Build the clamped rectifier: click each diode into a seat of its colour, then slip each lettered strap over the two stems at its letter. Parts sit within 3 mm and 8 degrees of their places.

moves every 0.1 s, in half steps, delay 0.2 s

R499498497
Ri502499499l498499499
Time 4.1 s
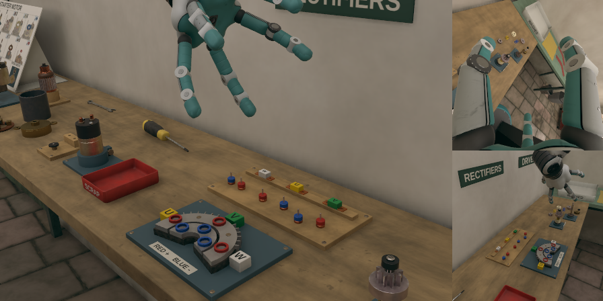C523 R501538408551551431420499440158t500410647i585472647m553573647r447573647l415472647e419433400

Ri510497495l490497495
Ri519494489l481494489
Ri518494489l482494489
Ri516495489l484495489
Ri512496491l488496491
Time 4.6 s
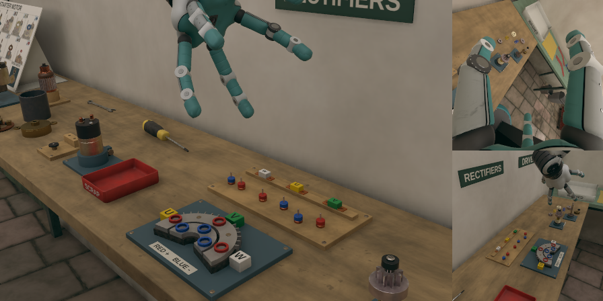C523 R501538408551551431420499440158t500410647i598468640m553573647r447573647l402468640e419433401

Ri507498494l493498494
Ri504499496l496499496
hold
R500500500t500504500m498497500r502497500
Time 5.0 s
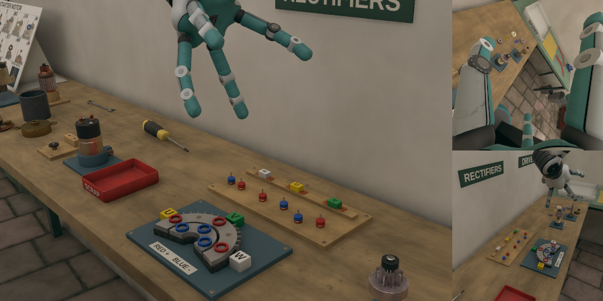C523 R501538408551551431420499440158t500410647i611464631m553573647r447573647l389464631e419433401

R499502506503502499500t500507500m496494500r504494500
R496504518506504501500t500510500m494492500r506492500
R495506529508506502500t500510500m494492500r506492500
R495510542512508504500t500509500m494491500r506491500
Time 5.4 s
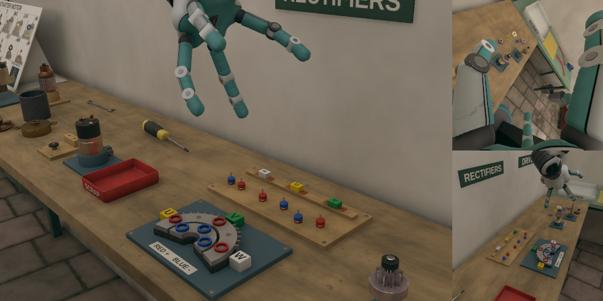C523 R501538409551552431419500441153t500415647i612464629m550568647r450568647l388464629e419433401

R493514555515510505500t500507500m494491500r506491500
R494516562520512505500t500505500m494491500r506491500
R494518562522514504500t500505500m493491500r507491500
R493520559522516504500t500506500m493491500r507491500
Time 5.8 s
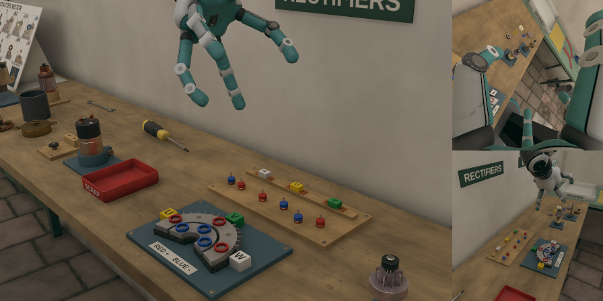C523 R500541420545559433416503446128t500427647i613464629m542558647r458558647l387464629e421435405

R495518555521516506500t500507500m493491500r507491500
R496518554523516507500t500508500m493491500r507491500
R495518551524516505500t500508500m493491500r507491500
R494520548522516504500t500509500m493491500r507491500
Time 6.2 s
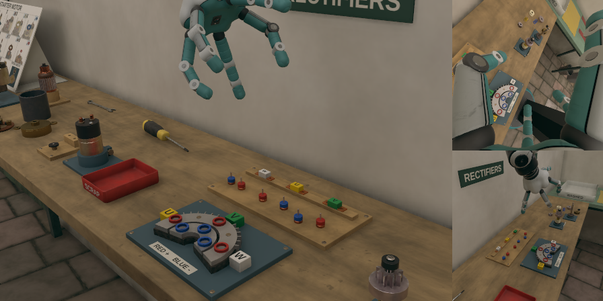C523 R498546434535571439410507458106t500434647i613464629m534547647r466547647l387464629e424439410

R496520549522514504500t500508500m493490500r507490500
R496522549524514505500t500508500m493490500r507490500
R495522547524516505500t500509500m493490500r507490500
R496524545521516506500t500510500m493490500r507490500
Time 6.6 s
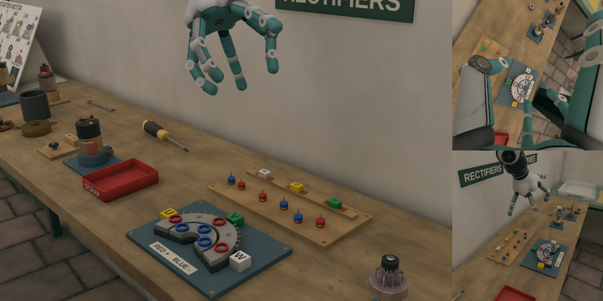C523 R497551446525582448405510470081t500444647i613464629m526536647r474536647l387464629e427441414

R495524542521514506500t500511500m493490500r507490500
R495526542524514505500t500512499m493490499r507490499
R495528542524516505500t500512499m493490499r507490499
R497530543522516504500t500512500m496495500r504495500
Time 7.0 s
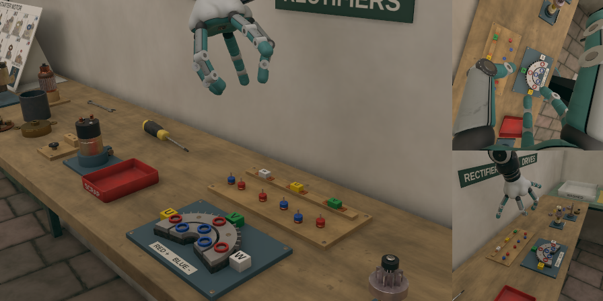C523 R496557456516590460402510483054t500457647i613464629m518525647r482525647l387464629e429444416

R497534543522516504500t500511500m497496500r503496500
R495538542524516505500t500511500m498497500r502497500
R494542539523516507500t500511500
R496546540524514505500t500511494i499500501m493490494r507490494l501500501
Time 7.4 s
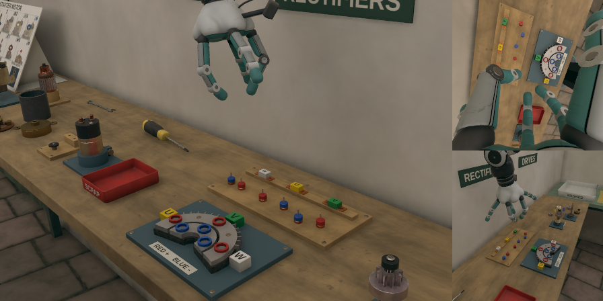C523 R495565467509596474400508497033t500471647i613464629m513518647r487518647l387464629e432448419

R495552538522514504500t500501500i501500500m500499500r500499500l499500500
R495558533522514504500t500500501m501501501r499501501
R497564528520514505500t500509497i498501502m496495497r504495497l502501502
R497562519516512503500t500524485i494502505m487483487r513483487l506502505
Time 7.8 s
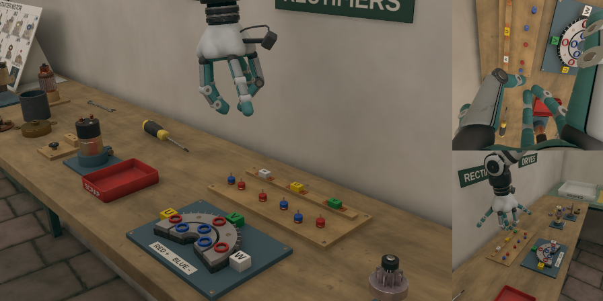C523 R494576476503599489400504509018t500480645i613463629m509513645r490513645l387463629e436452422

R499556511513508502500t500499501i499500500m501502501r499502501l501500500
R498542504t500490506i502499498l498499498
R498530499
R498518499
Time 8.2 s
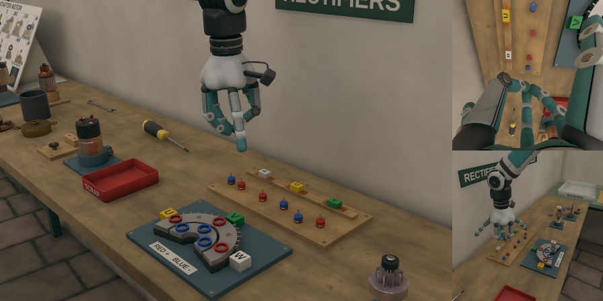C523 R493589481500600500401500517006t500490641i610465631m507508643r493508643l390464631e440458425

R500510500
Rm501501500r499501500
R499498497
hold
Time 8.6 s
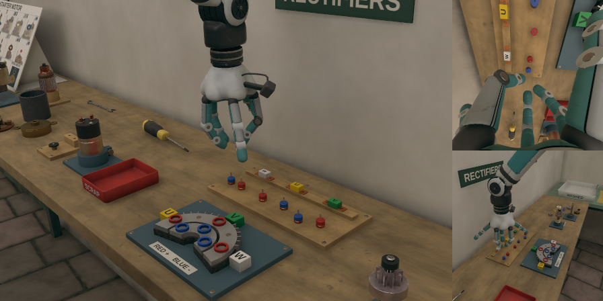C523 R493593481500600500401500516022t500480647i613463629m511515646r489515646l387463629e442461426

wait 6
R500496496
hold
hold
R497500496
R496516498
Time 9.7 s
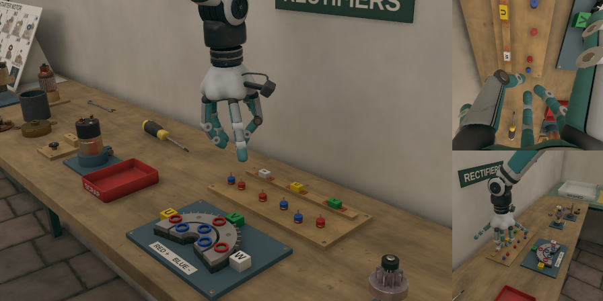C523 R493593481500600500401500516023t500480647i613463629m512516646r488516646l387463629e442461426

R494536499
R494550499
R496556500
R496554498
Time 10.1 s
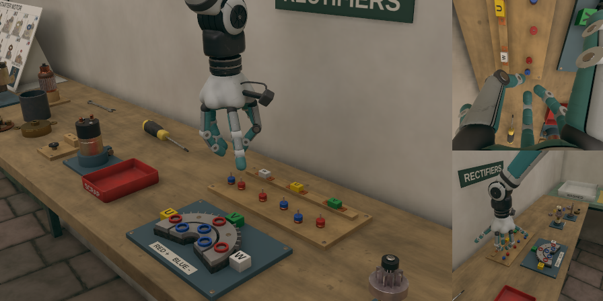C523 R492597481500600500401500516023t500480647i613463629m512516646r488516646l387463629e443463428

R497546496
R499534497
R501524498
R499514497
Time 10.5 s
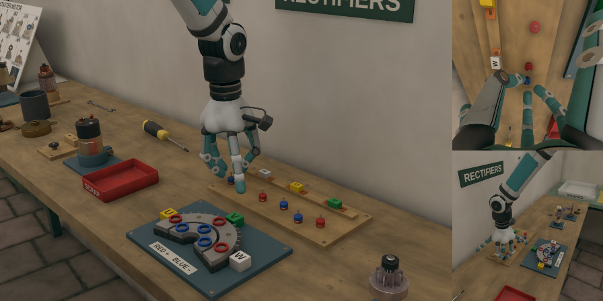C523 R492610481500600500401500516023t500480647i613463629m512516646r488516646l387463629e446470431

R499508497
hold
hold
hold
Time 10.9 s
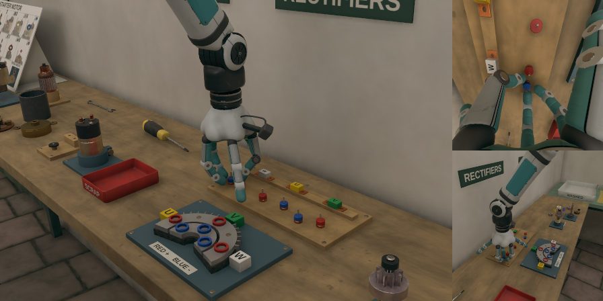C523 R492613482500600500401500516023t500480647i613463629m512516646r488516646l387463629e447473432

Rt500504500m498498500r502498500
Rt500505500m497497500r503497500
Rt500505500m497497500r503497500
Rt500505500m497496500r503496500
Rt500505500m498496500r503496500
Rt500502500m497496500r500499500
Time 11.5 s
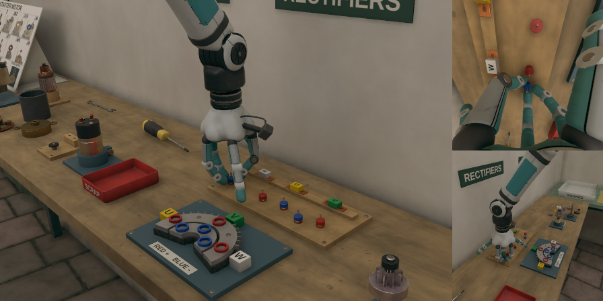C523 R492613482500600500401500516016t500485647i613463629m509513646r491513646l387463629e447473432

Rt500502499m500499500r501499499
Rt500505497i499500501m498497498r502496498l501500501
Rt500509495i495502505m497495496r504493496l505502505
Ri494502505m496494496r505493496l506502505
